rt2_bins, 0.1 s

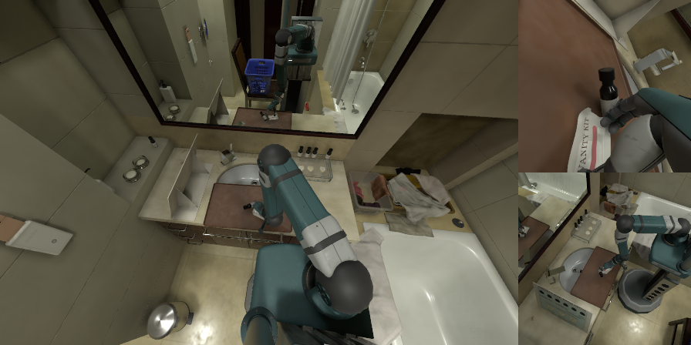R 398 225 801, 19 -10 -98, 68 74 5, 61, tips 16 10 124, 21 86 125, 4 87 125. Base. Head 8 55. Camera 8 181 1755, 57 8 -82, 14 -99 0

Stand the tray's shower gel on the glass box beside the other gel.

0 128 128 128 128 128 128 52 128 137 130 127 122 129 127 123 128 128 128 128 128 128
